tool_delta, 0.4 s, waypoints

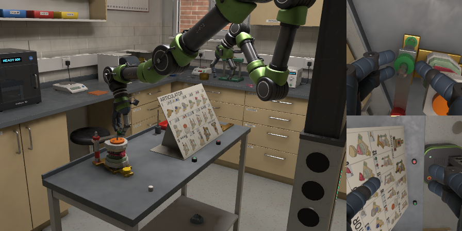R 252 258 1551, 0 100 0, 86 0 -52, 61, tips 0 -40 146, 12 39 147, -12 38 147. L -216 452 1262, -9 99 12, 61 15 -78, 25, tips 0 22 145, 12 -20 146, -12 -19 146. Base. Camera 590, 1 29 96, 100 -2 0

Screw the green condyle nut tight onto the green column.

R500500500500500500501t500500500i500500500m500500500 L500500501500482377499t500499500i500500500m500499500 B500500500
